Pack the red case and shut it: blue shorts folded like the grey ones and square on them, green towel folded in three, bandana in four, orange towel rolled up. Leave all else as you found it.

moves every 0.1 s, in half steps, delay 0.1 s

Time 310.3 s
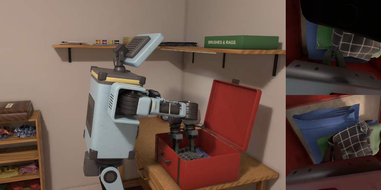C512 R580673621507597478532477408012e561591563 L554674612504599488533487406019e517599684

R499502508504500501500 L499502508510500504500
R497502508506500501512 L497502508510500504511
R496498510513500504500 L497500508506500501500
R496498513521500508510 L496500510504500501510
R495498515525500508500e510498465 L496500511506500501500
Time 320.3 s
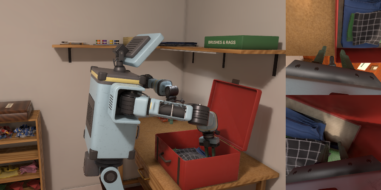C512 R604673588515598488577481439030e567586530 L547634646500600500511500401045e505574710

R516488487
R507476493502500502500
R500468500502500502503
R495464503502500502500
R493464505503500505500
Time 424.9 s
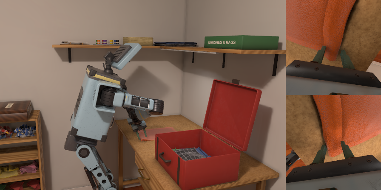C512 R499691715524597507593475527044e523608650 L489690759524597507407525473049e447608821

R498508500494500525496 L500508500492500525500
R502504500495500515500 L502504500496500513496
R504502501500500502496 L504500501500500502500
R504500501501500496500 L504500501501500496496
R504500501501500494496 L504500501501500494500
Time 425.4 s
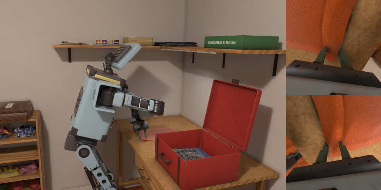C512 R500692715514599504595485527036e524609648 L489691759514599504405515472037e449607820

R506500501 L504502501501500496496
R504502501501500496496 L504502503503500496500
R504502501501500494500 L504500501503500494496
R502500502501500494496 L504500501501500494500
R504500503503500494500 L502500502501500494496
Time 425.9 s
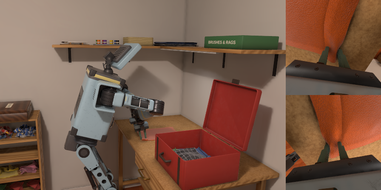C512 R501692716519598505594480527024e523609649 L490691760519598505406520472029e448608820

R504500501503500494496 L502500502501500494500
R502500500501500494500 L502500500501500494496
R502500500501498494496 L504500501
L502502500502500498496
R502500500500500500496
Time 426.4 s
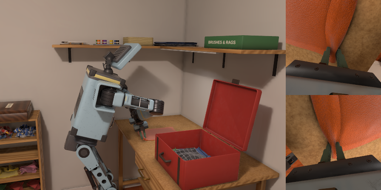C512 R501692716523597507593476528017e523609650 L491691760523597507407524473018e448609820

L500500500500500500496
R500500500
L498502500500500500497
hold
R500500500500500500496
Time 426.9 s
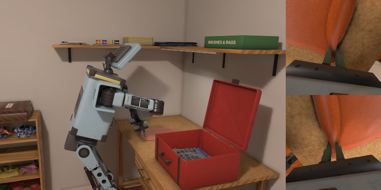C512 R502692716523597507593476528014e523609650 L491691760523597507407524473013e448609820

R500500500500500500509
hold
R500500500500500500496 L500500502
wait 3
R500500500500500500497 L498500500500500500497
R498500500500500500497 L498500500500500500497
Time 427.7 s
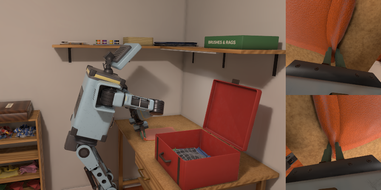C512 R502692716523597507593476528013e523609650 L491691760523597507407524473012e447609820

R498500500500500500497 L498500500500500500497
R500500500500500500506
R500498500497500504500 L502498502499500504496
R504490501496502513500e505486497 L504490503498500514508
R508482501494502521500 L508484503494500521500
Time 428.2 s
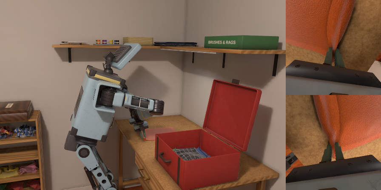C512 R501691716521598506594478528012e524608649 L491691760521598506406522473009e448607820

R508478501494500525500 L510480502494500525500
R506480503494498525500 L508480501494500525500
R508480503494500525500 L508480501494500523500
R506480501494500525500 L508480503494500523500
R506480501494500523500 L508478503494500523500e520482491
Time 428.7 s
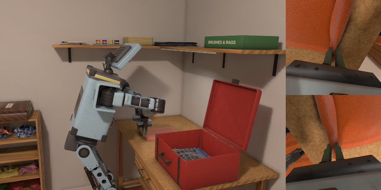C512 R504686717498600500596502528012e525605646 L493685761498600500404498472011e453603819

R506482501495500519500 L506482501494500521500e518484491
R502490500496500511500 L504490501496500511500
hold
hold
hold
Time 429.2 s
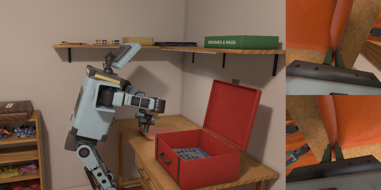C512 R504683717486599496595514528012e525605646 L494682761486599496405486472011e455601818

R502500500500500502500
R508500501496500510500 L506502501498500510500
R511500504495500519500 L511502504495500519500
R515500505494500523500 L515500505492500523500
R515500505494500523500 L515500505494500523500
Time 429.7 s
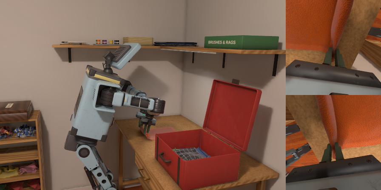C512 R506683717477597494593524527012e524607648 L496682761477597493407476473011e458602815

R513500504494500523500 L516500503494500523500
R514500502494500523500 L516498503494500523500
R513498504492500523500 L515498505494500523500
R515498505492500523500 L513500504494500523500
R515498505494500523500 L513500504494500523500
